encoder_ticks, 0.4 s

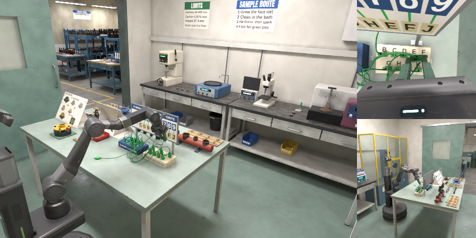R joints 18 45 31 7 77 -28, 749 -260 204, 47 -3 -88, 16 -98 12, 24. Torso joints 250. Base. Camera -378 -1280 948, 73 58 -36, 63 -77 4
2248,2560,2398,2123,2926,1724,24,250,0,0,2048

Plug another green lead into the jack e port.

2261,2560,2561,2199,2705,1767,0,250,0,0,2048
